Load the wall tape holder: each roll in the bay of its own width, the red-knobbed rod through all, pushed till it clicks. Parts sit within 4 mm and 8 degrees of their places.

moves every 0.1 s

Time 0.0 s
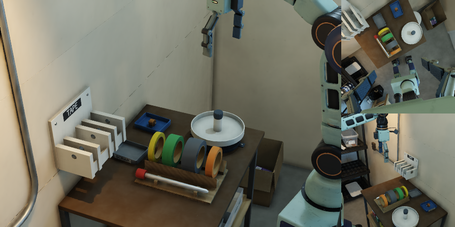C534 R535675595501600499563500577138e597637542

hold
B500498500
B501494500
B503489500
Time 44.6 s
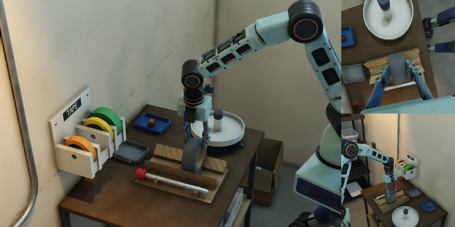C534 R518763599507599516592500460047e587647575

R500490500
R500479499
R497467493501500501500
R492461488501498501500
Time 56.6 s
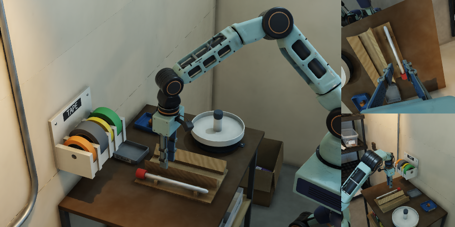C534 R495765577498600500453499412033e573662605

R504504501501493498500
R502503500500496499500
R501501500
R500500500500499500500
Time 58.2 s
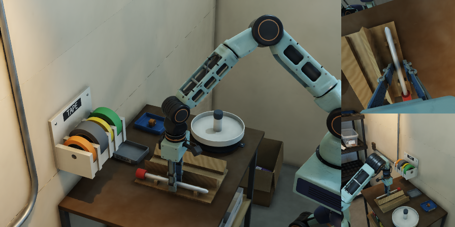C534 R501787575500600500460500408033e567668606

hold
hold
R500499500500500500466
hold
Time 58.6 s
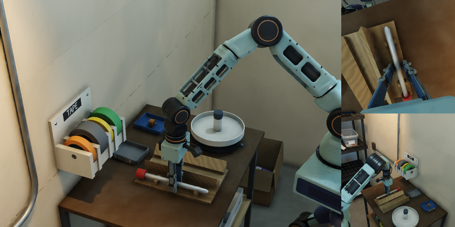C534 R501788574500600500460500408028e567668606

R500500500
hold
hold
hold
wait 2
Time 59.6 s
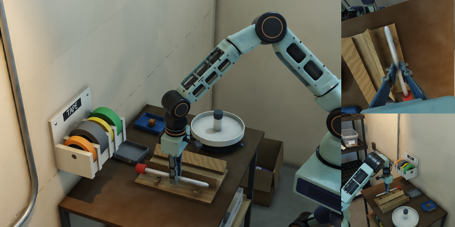C534 R501779575500600500459500409015e570665605

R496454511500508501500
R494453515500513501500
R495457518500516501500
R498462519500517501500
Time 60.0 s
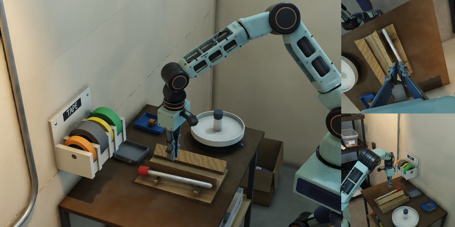C534 R498759581498600501444499417001e579657604

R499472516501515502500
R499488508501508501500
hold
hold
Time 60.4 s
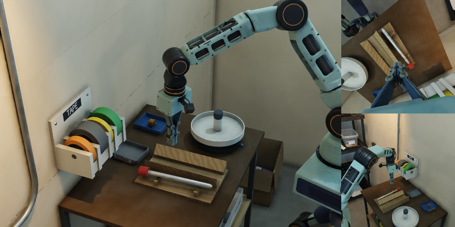C534 R498752585496600502433499426000e582654603

hold
R500501500500499500510
R500504498501497499507
R500509495502494498512
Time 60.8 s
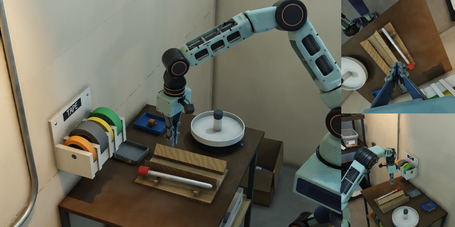C534 R498753585497600502434500425004e581655603

R499515490504490497500
R499519488505486496514
R499521487505485495500
R499521488505485496507
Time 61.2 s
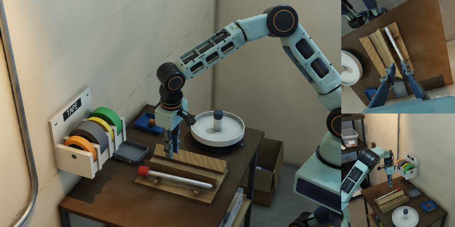C534 R498760580502600509450509414020e574659601

R499517490504488497500
R500513492503491497500
R500510495502493498500
R500507497502495499500
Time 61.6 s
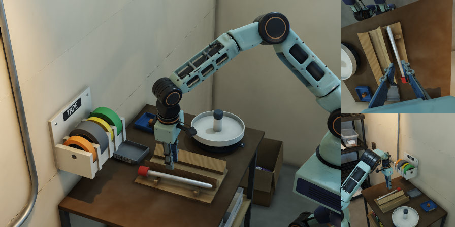C534 R498767577505599514464515408025e569663599

hold
R500501499500499500503
hold
hold
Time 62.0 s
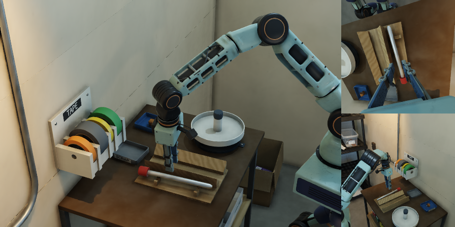C534 R498768576504599515467516407028e569663599

hold
hold
R505507500
R509516500
R511524501
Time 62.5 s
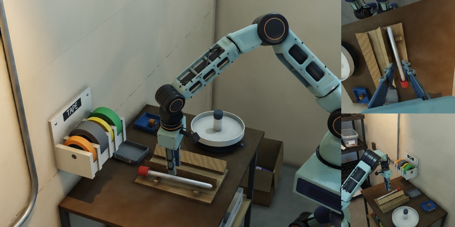C534 R500772576504599515467516407028e569663599

R511528501500500499500
R508528502
R505524502
R502518502
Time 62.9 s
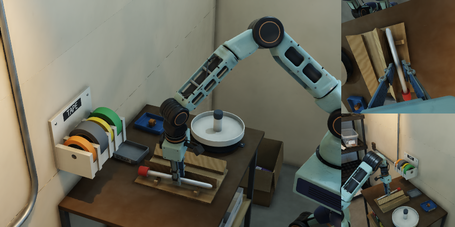C534 R504784577505599515467516407028e566666600

R501512502
hold
R500501500
hold
R500500500500500500472
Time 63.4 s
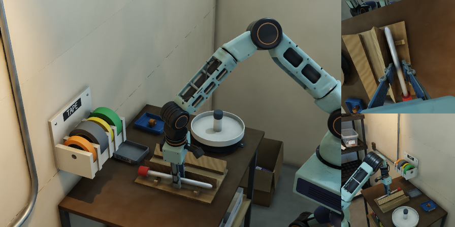C534 R504786577505599515467516407028e565668600

hold
hold
hold
hold
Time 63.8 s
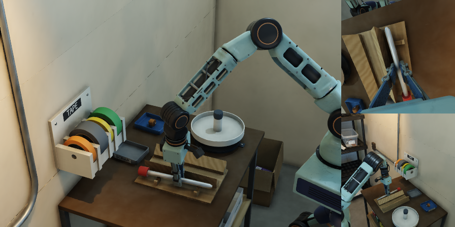C534 R504786578505599515467516407014e565668600

hold
hold
hold
R500490500
R500478500499501500500
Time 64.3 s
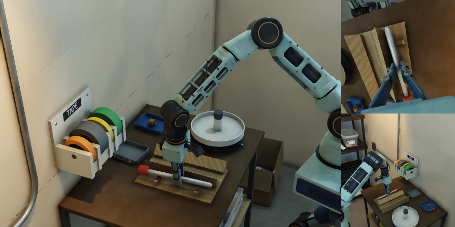C534 R504783577505599515467516407014e566667600

R499465503498503501500
R497458506497505502500
R495455510494509504500
R493455514492513506500
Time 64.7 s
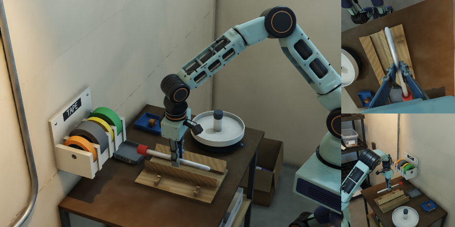C534 R502765581502600508456508411014e574660602

R493459517493516506500
R494465517495517505500
R496471517498517504500
R498474518500518504500
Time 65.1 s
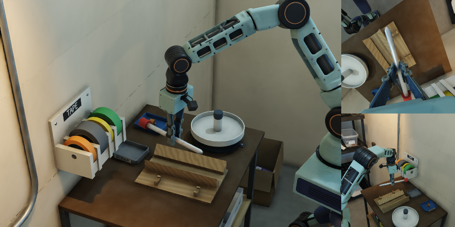C534 R500750589495600502434498425014e584653604

R498475518501518504500
R497476518501518504500
R496480518500518504500
R495484518500518505500
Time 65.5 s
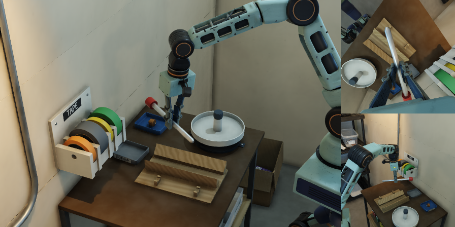C534 R498741596490599504416494446014e590649602

R493489519500518506500
R493492519500518506500
R492496520500518506500
R491498520500517506500
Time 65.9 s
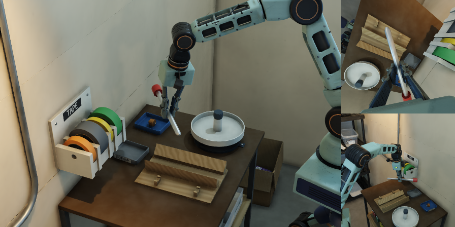C534 R495738605483598507405486471014e592648602

R490499520499517507500
R489499521499517507500
R489499521499517508500
R488499521499517508500
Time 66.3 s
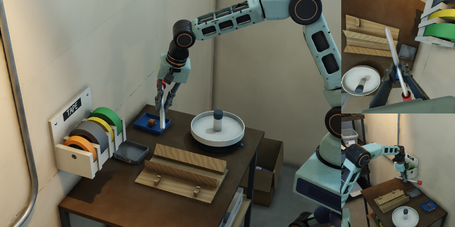C534 R490738614475596511403475498014e592648602

R487499521498517508500
R485499522498517508500
R481500524497516508500
R477500525497515508500
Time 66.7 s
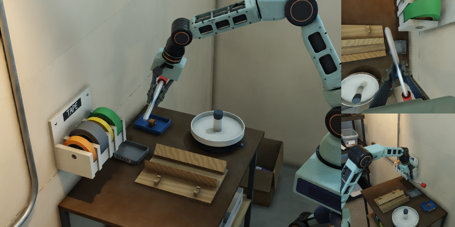C534 R482738625467593514409465523014e590649603

R470501526498514508500
R466503523498511506500
R467504517499507504500
R473505512
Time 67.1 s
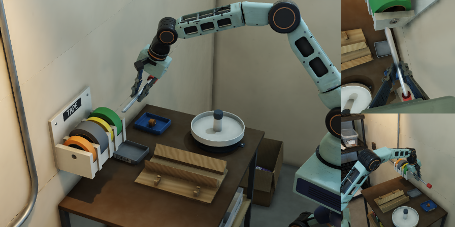C534 R468740634463592516416460537014e581657608

R480504505
R487502503
R494500501
R499500501
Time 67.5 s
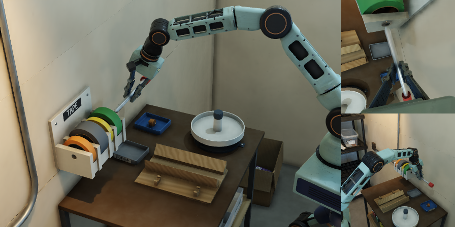C534 R463741635463591517417459537014e575662609

hold
hold
hold
R499501499
R497503499
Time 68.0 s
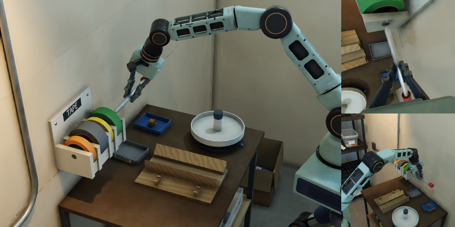C534 R463741635462591517417459537014e575662609

R497505500
R497505500
R497504499
R497503499
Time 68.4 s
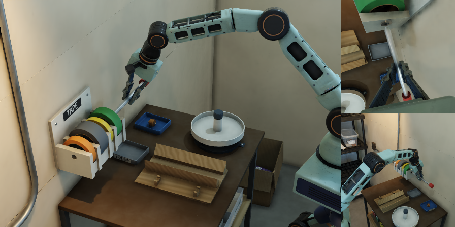C534 R462743635463591517416459537014e573663609

R497503499
R497503498501501500500
R497503497
R497502496
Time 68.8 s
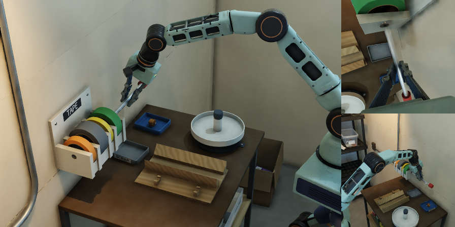C534 R460745634463591518417459537014e572664608

R498501497
R498501496
R498500495
R498499494
